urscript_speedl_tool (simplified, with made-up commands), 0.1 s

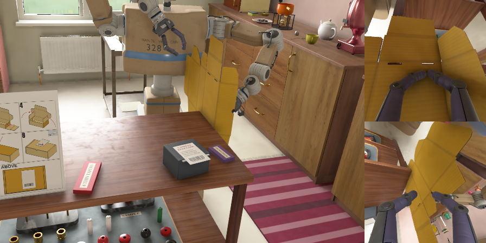R 17 440 1600, 61 79 -10, 64 -42 64, 31, tips 0 -25 146, 0 22 146. L 177 695 1418, -69 62 -36, 47 0 -88, 2, tips 0 13 144, 0 -5 142. Base. Camera 1497, 3 44 90, 100 -6 0

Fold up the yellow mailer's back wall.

right: speedl(in_tool([-0.022, 0.114, -0.057, 0.29, 0.26, 0.58]), a=5)
right: rq_move(186)
right: set_thumb([0.000, 0.000, 0.000])
right: set_index([0.000, 0.000, 0.000])
left: speedl(in_tool([0.000, 0.000, 0.000, 0.00, 0.00, 0.00]), a=5)
left: rq_move(231)
left: set_thumb([0.000, 0.000, 0.000])
left: set_index([0.000, 0.000, 0.000])
set_base([0.000, 0.000, 0.00])
